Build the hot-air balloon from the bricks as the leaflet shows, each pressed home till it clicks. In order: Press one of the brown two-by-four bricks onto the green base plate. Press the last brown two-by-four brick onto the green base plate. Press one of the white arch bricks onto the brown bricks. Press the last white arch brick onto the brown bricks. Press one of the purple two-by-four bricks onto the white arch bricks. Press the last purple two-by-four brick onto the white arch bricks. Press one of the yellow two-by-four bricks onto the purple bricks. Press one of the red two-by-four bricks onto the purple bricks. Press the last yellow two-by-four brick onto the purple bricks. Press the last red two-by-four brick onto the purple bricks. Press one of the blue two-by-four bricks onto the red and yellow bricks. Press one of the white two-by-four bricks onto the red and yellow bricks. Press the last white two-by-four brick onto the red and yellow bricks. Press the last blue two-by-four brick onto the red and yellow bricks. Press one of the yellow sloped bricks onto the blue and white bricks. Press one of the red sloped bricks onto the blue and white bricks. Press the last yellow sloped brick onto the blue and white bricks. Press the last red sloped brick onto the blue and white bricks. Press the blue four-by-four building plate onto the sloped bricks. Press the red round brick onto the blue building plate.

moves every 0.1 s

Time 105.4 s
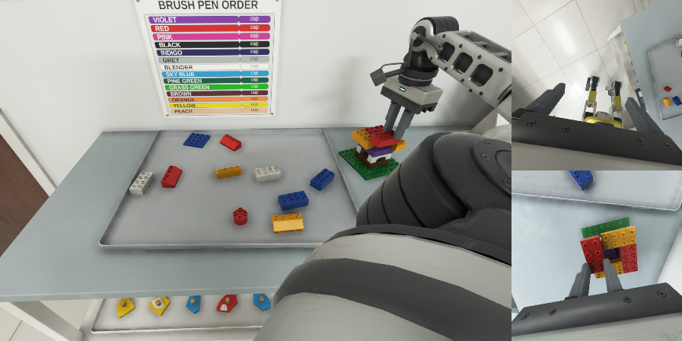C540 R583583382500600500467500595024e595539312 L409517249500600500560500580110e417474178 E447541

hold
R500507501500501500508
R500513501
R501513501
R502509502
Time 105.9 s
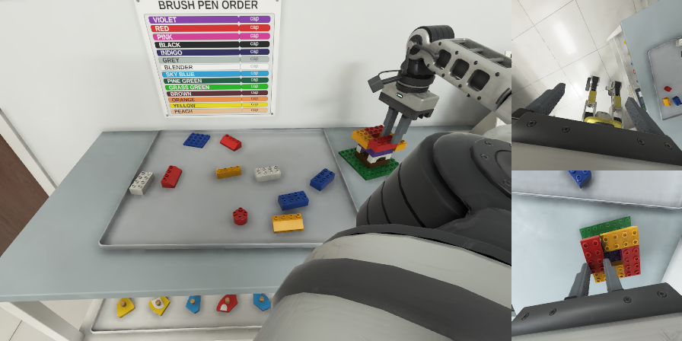C540 R583587383500600500468500595025e595539312 L409517249500600500560500580110e417474178 E447541

R501505502501500500508
hold
hold
hold
R500505500
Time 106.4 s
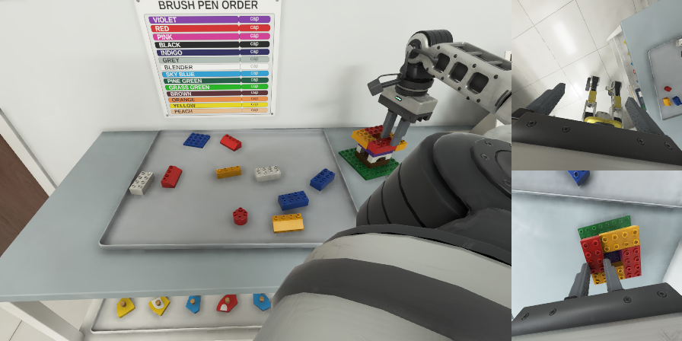C540 R584588383500600501468500595025e595539312 L409517249500600500560500580110e417474178 E447541

R500509500
R500509500
R500509500
hold
hold
R500504500
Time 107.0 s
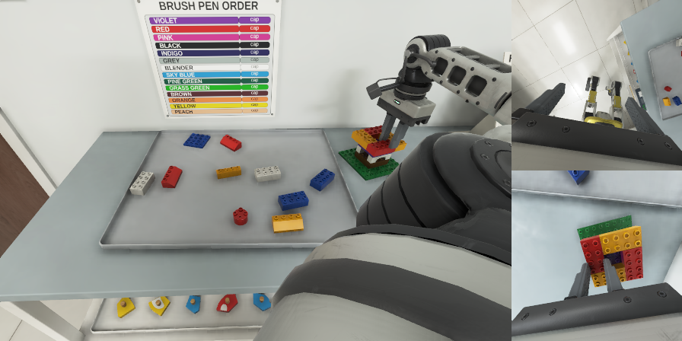C540 R584590384500600501468499595025e595539312 L409517249500600500560500580110e417474179 E447541

R500500500
R500499500
hold
hold
hold
R500499500500500500510
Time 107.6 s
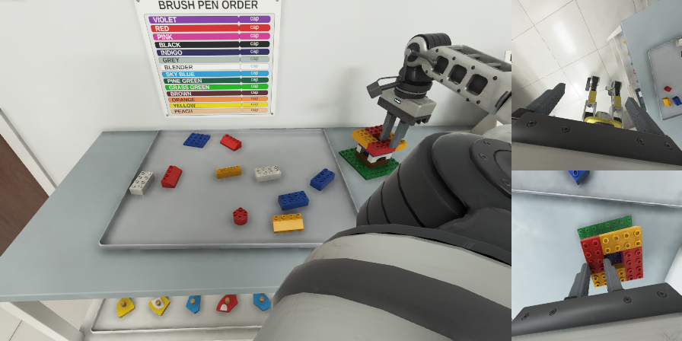C540 R584590383500600500468500595025e595539312 L409517249500600500560500580110e417474178 E447541

R500499500500500500505
hold
hold
hold
hold
hold
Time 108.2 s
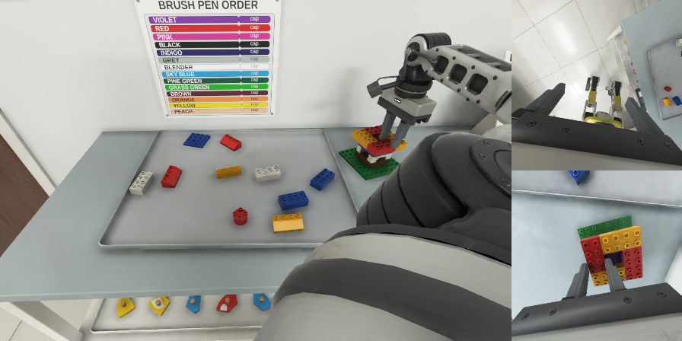C540 R584590383500600500468500595030e595539312 L409517249500600500560500580110e417474178 E447541

hold
hold
R497491498
R490483494
R474484486499501500500e502504495
R458491478
